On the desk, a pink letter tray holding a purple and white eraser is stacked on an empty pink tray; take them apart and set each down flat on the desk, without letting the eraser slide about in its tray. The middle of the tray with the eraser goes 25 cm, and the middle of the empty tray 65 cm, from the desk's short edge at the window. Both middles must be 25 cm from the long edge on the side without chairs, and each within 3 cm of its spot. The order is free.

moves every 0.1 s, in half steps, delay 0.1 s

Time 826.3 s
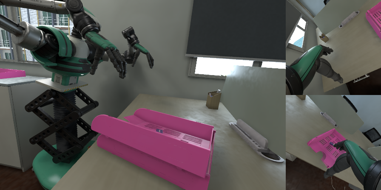C514 R469514376501600499599499483096t515488623i521606624m504606625r487607622l472604602e361465365 L498509474500600500401500517096t515512623i521394624m504394625r487393622l472396602e470495557

hold
R500498498500502500500
R504498491502508498500e503510494
R513498476505518497500e506522489
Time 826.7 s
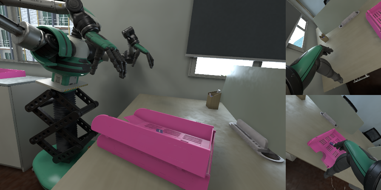C514 R469514376501600500598499483096t515488623i521606624m504606625r487607622l472604602e361465365 L498509474500600500401500517096t515512623i521394624m504394625r487393622l472396602e470495557

R522496459505530493500e516540483
R529498442508544491500e523554478
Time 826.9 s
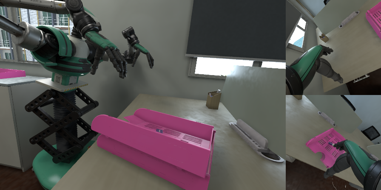C514 R470513374502600501597498477096t515488623i521606624m504606625r487607622l472604602e362467364 L498509474500600500401500517096t515512623i521394624m504394625r487393622l472396602e470495557

R536498429512556488500e531566475
R542500420515566485500e541578475
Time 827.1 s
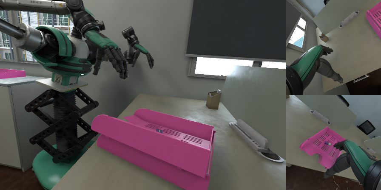C514 R474513368505600503593496463096t515488623i521606624m504606625r487607622l472604602e364473362 L498509474500600500401500517096t515512623i521394624m504394625r487393622l472396602e470496557

R547502415516576481500e553588477
R549506414517584477500
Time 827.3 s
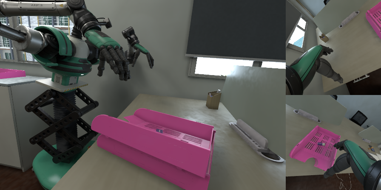C514 R478513360512599508582495442096t515488623i521606624m504606625r487607622l472604602e368481359 L498509474500600500401500517096t515512623i521394624m504394625r487393622l472396602e470496557

R549512416519590473500
R545514423518590471500e575580502
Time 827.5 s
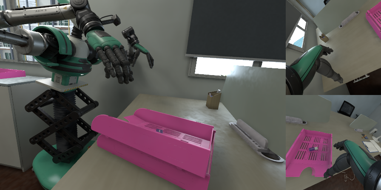C514 R483513351522597509561493421096t515488623i521606624m504606625r487607622l472604602e375490358 L498509474500600500401500517096t515512623i521394624m504394625r487393622l472396602e470495557

R541514434516588470500
R536512450512584470500
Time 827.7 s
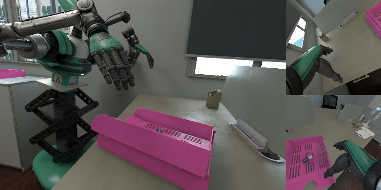C514 R489515343535593507532496405096t515488623i521606624m504606625r487607622l472604602e382499358 L498509474500600500401500517096t515512623i521394624m504394625r487393622l472396602e470495557

R529512463510574471500
R523508476507562475500
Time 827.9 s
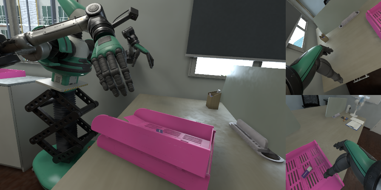C514 R493516337546589500502499400096t515488623i521606624m504606625r487607622l472604602e390505359 L498509474500600500401500517096t515512623i521394624m504394625r487393622l472396602e470495557

R517506485504548480500
R510504492500534488500
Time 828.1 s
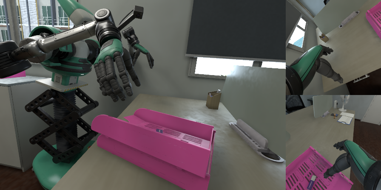C514 R496516333553584492480503402096t515488623i521606624m504606625r487607622l472604602e396509361 L498509474500600500401500517096t515512623i521394624m504394625r487393622l472396602e470495557

R505500497499518494500
hold
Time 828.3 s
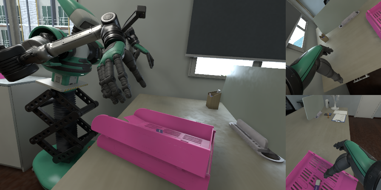C514 R497517332556581485467505406096t515488623i521606624m504606625r487607622l472604602e400511362 L498509474500600500401500517096t515512623i521394624m504394625r487393622l472396602e470495557

hold
R505512497500502500500t500501501i500499501m500498500r500498500l500499501
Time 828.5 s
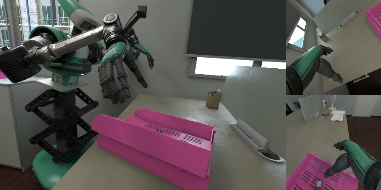C514 R497517332556581483465505407096t515488623i521606624m504606625r487607622l472604602e401511363 L498509474500600500401500517096t515512623i521394624m504394625r487393622l472396602e470495557

R512526492t500507501i500493501m500493500r500493500l500495503
R519544485500502498500t500511501i500488501m500488500r500488500l500492504
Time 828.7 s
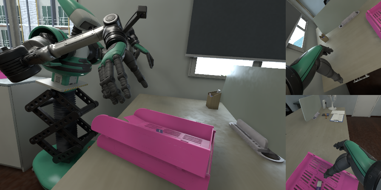C514 R498517332556581483464505407096t515488623i521605624m504606625r488606622l472604602e401511363 L498509474500600500401500517096t515512623i521394624m504394625r487393622l472396602e470495557

R524556482t500515501i500486501m500488500r500488500l500492504
R523560484500502498500t500513500i500488500m500488500r500488500l501492504
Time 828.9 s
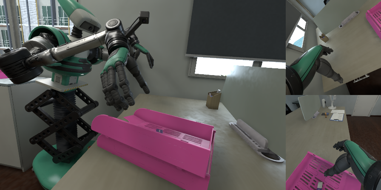C514 R500522330557581483464506407090t515494624i521598625m504600625r488600622l472600605e402513364 L498509474500600500401500517096t515512623i521394624m504394625r487393622l472396602e470495557

R518556489t500512500i500489500m500488500r500488500l501493503
R512552492t500506500i500490500m500488500r500489500l501490502
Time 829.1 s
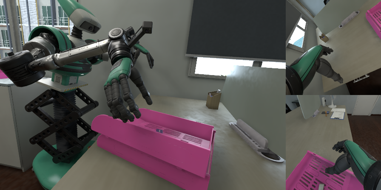C514 R502528328557580483463506407073t515503624i521590626m504592625r488592622l472595607e403515365 L498509474500600500401500517096t515512623i521394624m504394625r487393622l472396602e470495557

R507548495t500507500i500495500m500495500r500495500l500495501
R502546498500502498500t500501500i500501500m500501500r500496500l500495500
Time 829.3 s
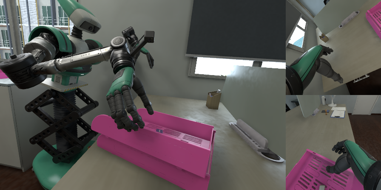C514 R504534328557580483463506407060t515509624i521583626m504584625r488584622l473589609e404517366 L498509474500600500401500517096t515512623i521394624m504394625r487393622l472396602e470495557

R500544500t500512499i500496499m500498499l499497500
R498538500t500501500i500498500m500497500l500498500
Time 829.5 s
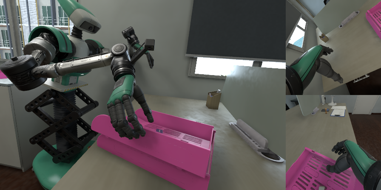C514 R504539327557580482462507408056t515512624i521582626m504583625r488583622l473586609e403519366 L498509474500600500401500517096t515512623i521394624m504394625r487393622l472396602e470495557

R498532500t500508500i500495500l500499500
R500518502t500497500i500501500
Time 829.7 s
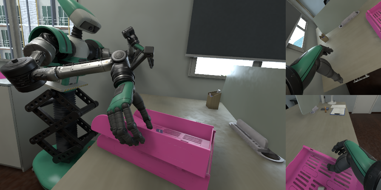C514 R504543327557580482462507408049t515517624i521579625m504581625r488581622l472583609e403520366 L498509474500600500401500517096t515512623i521394624m504394625r487393622l472396602e470495557

R500506502i500501500
Rt500496500
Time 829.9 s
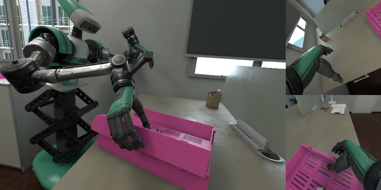C514 R504546327557580482462507408047t515517624i521578625m504580625r488581622l473583609e402521367 L498509474500600500401500517096t515512623i521394624m504394625r487393622l472396602e470495557

hold
hold
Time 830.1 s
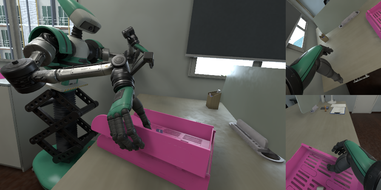C514 R504546327557580482462507408052t515514624i521580625m504580625r488581622l473583609e402521367 L498509474500600500401500517096t515512623i521394624m504394625r487393622l472396602e470495557

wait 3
R498498500
hold
R500498500
hold
Rt500505500i500495500m500495500r500495500l500496500
hold
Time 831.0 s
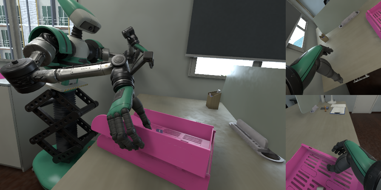C514 R504545327557580482462507408052t515514624i521580625m504580625r488581622l473583609e402521367 L498509474500600500401500517096t515512623i521394624m504394625r487393622l472396602e470495557

Rt500505500i500495500m500495500r500495500l500496500
Rt500504500i500495500m500495500r500495500l500496500
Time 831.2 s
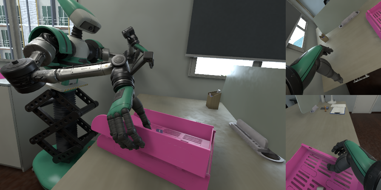C514 R504545327557580482462507408045t515517624i521577625m504577625r488577622l473580609e402521367 L498509474500600500401500517096t515512623i521394624m504394625r487393622l472396602e470495557

Rt500504500i500495500m500495500r500495500l500496500
Ri500495500m500495500r500495500l500496500
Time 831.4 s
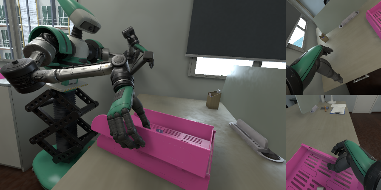C514 R504545327557580482462507408040t515519624i521574625m504574625r488575622l473578609e402521367 L498509474500600500401500517096t515512623i521394624m504394625r487393622l472396602e470495557

Rt500504500i500495500m500495500r500495500l500496500
Rt500504500i500495500m500495500r500495500l500495500
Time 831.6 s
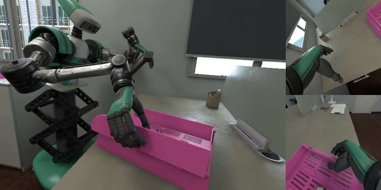C514 R504545327557580482462507408035t515521624i521571625m504571625r488571622l473576609e402521367 L498509474500600500401500517096t515512623i521394624m504394625r487393622l472396602e470495557

Rt500504500i500495500m500495500r500495500l500495500
Rt500504500i500495500m500495500r500495500l500495500
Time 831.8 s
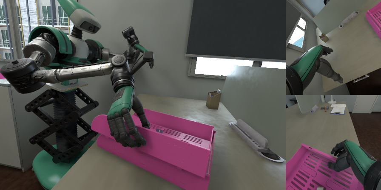C514 R504545327557580482462507408030t515523624i521568625m504568625r488568622l473573609e402521367 L498509474500600500401500517096t515512623i521394624m504394625r487393622l472396602e470495557

Rt500504500i500495500m500495500r500495500l500495500
Rt500504500i500495500m500495500r500495500l500495500
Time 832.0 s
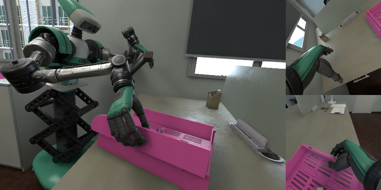C514 R504545327557580482462507408024t515525624i521565625m504565625r488565622l472570609e402521367 L498509474500600500401500517096t515512623i521394624m504394625r487393622l472396602e470495557

Rt500504500i500495500m500495500r500495500l500495500
Rt500505500i500495500m500495500r500495500l500495500
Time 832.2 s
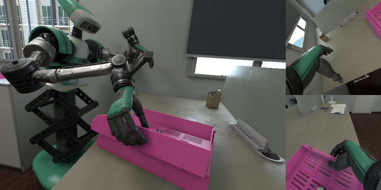C514 R504545327557580482462507408019t515528624i521562626m504562625r488562622l472567609e402521367 L498509474500600500401500517096t515512623i521394624m504394625r487393622l472396602e470495557

Rt500505500i500494500m500495500r500495500l500495500
Rt499505500i500494500m500495500r500495500l500495500
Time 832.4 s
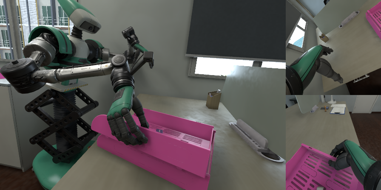C514 R504545327557580482462507408014t516530624i521559626m504559625r488559622l472564609e402521367 L498509474500600500401500517096t515512623i521394624m504394625r487393622l472396602e470495557

Rt499505500i500494500m500497500r500495500l500494500
Rt500507498i500496498m500498499r500494500l500492500
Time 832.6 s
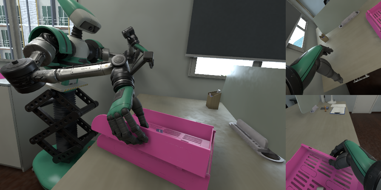C514 R504545327557580482462507408008t515533625i521556626m504556626r488556622l472560609e402521367 L498509474500600500401500517096t515512623i521394624m504394625r487393622l472396602e470495557

Rt503524490i499489494m500494496r500496498
Rt505538480i498482490m500490494r501494497
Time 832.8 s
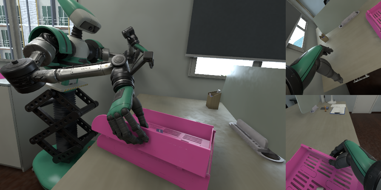C514 R504545327557580482462507408007t515533625i521554626m504555626r487554623l472556609e402521367 L498509474500600500401500517096t515512623i521394624m504394625r487393622l472396602e470495557

R498498498502500498500t506541477i498480489m501490494r501492497
R496494497505500495500i497479490m501489495r501493497l500498500
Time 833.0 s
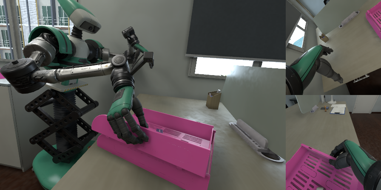C514 R504546327557580482462507408004t515535624i522553625m504555625r487554622l472553609e402521367 L498509474500600500401500517096t515512623i521394624m504394625r487393622l472396602e470495557

R497492495509500494500
R496490497512500492500r501492496l501498500
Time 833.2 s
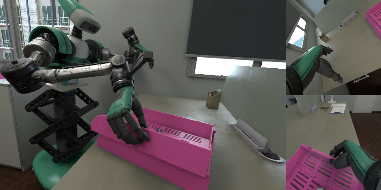C514 R504545327558580483462508408004t516535624i523553625m505554625r487554622l472553610e402521366 L498509474500600500401500517096t515512623i521394624m504394625r487393622l472396602e470495557

R497490495514500492500r501493497
R497490495514500492500
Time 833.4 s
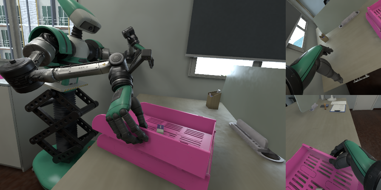C514 R504545326560579486463512408003t516536624i521554625m504554625r487553622l472551610e401520366 L498509474500600500401500517096t515512623i521394624m504394625r487393622l472396602e470495557

R497486495514500492500
R495482495514500492500
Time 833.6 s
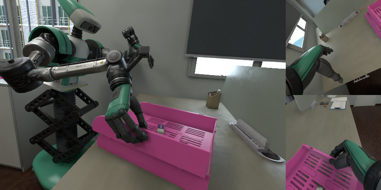C514 R504544326562578490463517409003t516535624i521553625m504554625r487553622l473551610e400520366 L498509474500600500401500517096t515512623i521394624m504394625r487393622l472396602e470495557

R496474497511500494500
R498468500
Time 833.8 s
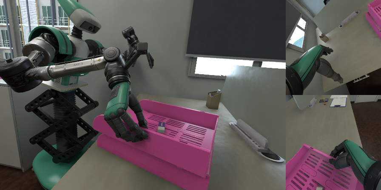C514 R504542326564577493463522410004t516535624i521553625m504554625r487553622l473551610e400520365 L498509474500600500401500517096t515512623i521394624m504394625r487393622l472396602e470495557

R500466502
R500472500
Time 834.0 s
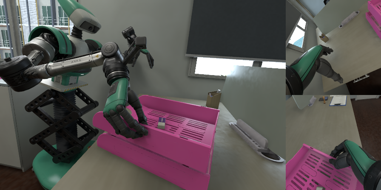C514 R503539326564576495464524410004t516535624i521553625m504554625r487553622l473551610e400519365 L498509474500600500401500517096t515512623i521394624m504394625r487393622l472396602e470495557

R500480500
hold
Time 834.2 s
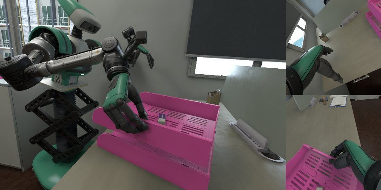C514 R503536326564576495464524410004t516535624i521553625m504554625r487553622l473551610e401518365 L498509474500600500401500517096t515512623i521394624m504394625r487393622l472396602e470495557

hold
hold
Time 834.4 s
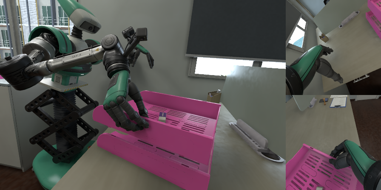C514 R503535326564576495464524410003t516535624i521553625m504554625r487553622l473551610e401518365 L498509474500600500401500517096t515512623i521394624m504394625r487393622l472396602e470495557

hold
R504496511502498498500e500496498 L498486502
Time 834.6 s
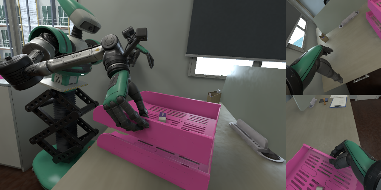C514 R503535326564576495464524410004t516535624i521553625m504554625r487553622l473551610e401518365 L498509474500600500401500517096t515512623i521394624m504394625r487393622l472396602e470495557

R510494524500496498500e504496499 L498474502e502476500
R517492542500494500500 L500458500e500456502
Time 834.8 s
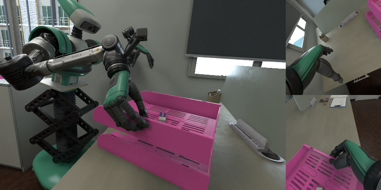C514 R504536326564576495464525410004t516535624i521553625m504554625r487553622l473551610e401518365 L498509474499600500401500517096t515512623i521394624m504394625r487393622l472396602e470495557

R522490555500490502500 L500444500e498442502
R530490569500488502500 L498432502e494430501
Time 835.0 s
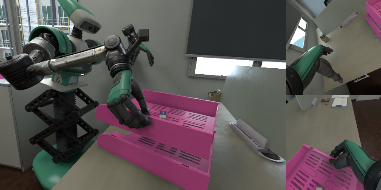C514 R505535330564576496466524409004t516535624i521553625m504554625r487553622l473551610e402518365 L498505474500600500401500517096t515512623i521394624m504394625r487393622l472396602e470491557

R532492579500488500500 L498424502e489424502
R534492588500488498500 L500420502e483418503
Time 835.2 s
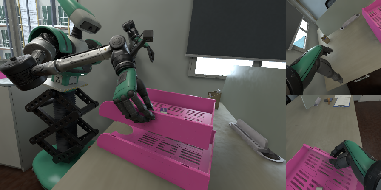C514 R508534337563577498469522407003t516535624i521553625m504554625r487553622l473551610e404518366 L498498474500600500401500517096t515512623i521394624m504394625r487393622l472396602e470484557

R535496592500488500500 L500418500e485430495
R537496597502490500500 L498418502e481434490
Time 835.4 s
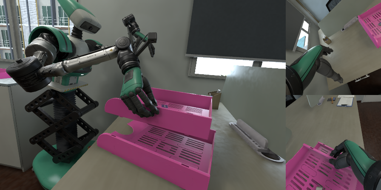C514 R512534346564577500473522406003t516535624i521553625m504554625r487553622l473551610e407520368 L498490474499600500401499517096t515512623i521394624m504394625r487393622l472396602e468475557

R538498601502490498500 L498422500e481444492
R538494603502488498500 L500426502e479444492
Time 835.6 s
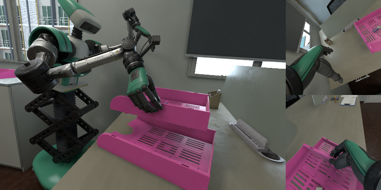C514 R516534356563578502477522405003t516535624i521553625m504554625r487553622l473551610e412522371 L498482474499600500401499517096t515512623i521394624m504394625r487393622l472396602e466469556

R536502602502488500500 L498442502e481456494
R538498601502488498500 L498452500e482464497
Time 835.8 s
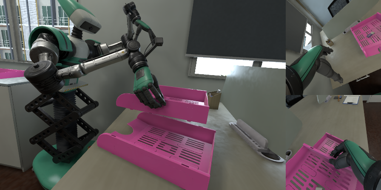C514 R520534367563577505481522404003t516535624i521553625m504554625r487553621l473551610e416523374 L498474474499600500401499517096t515512623i521394624m504394625r487393622l472396602e464463555

R536502602502488498500i498479489m501491496l500499499 L500470500
R536504602502490498500 L500484500
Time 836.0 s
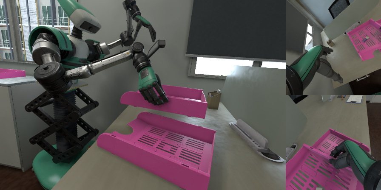C514 R524534377563577507485522404003t516535624i521553625m504554625r487553622l473551610e421523378 L498469474499600500401499517096t515512623i521394624m504394625r487393622l472396602e462459554

R536506602502490498500
R534510602502492498500
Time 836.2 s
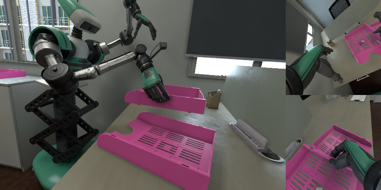C514 R528535388563577510488522403003t516535624i521553625m505554625r487553622l473550609e426525383 L498467474499600500401499517096t515512623i521394624m504394625r487393622l472396602e462458554

R532516602502492500500e541500553
R532518602502494498500e541498554
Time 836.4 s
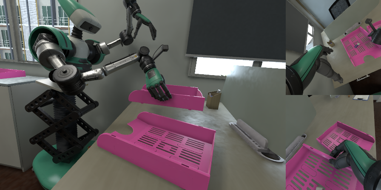C514 R531536399562577512491522403003t516535624i521553625m505554625r487553622l473550609e430526388 L498467474500600500401499517096t515512623i521394624m504394625r487393622l472396602e462458554

R530520601502494498500e538500558
R528526601502494498500e535504562
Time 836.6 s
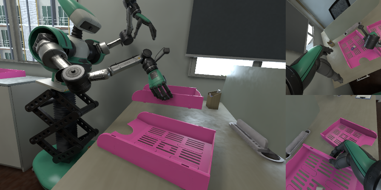C514 R535538409562577513493522403004t516535624i521553625m505554625r487553622l473550609e435525394 L498467474500600500401500517096t515512623i521394624m504394625r487393622l472396602e462457554

R528526599502494498500e534504566
R528530599e532500569
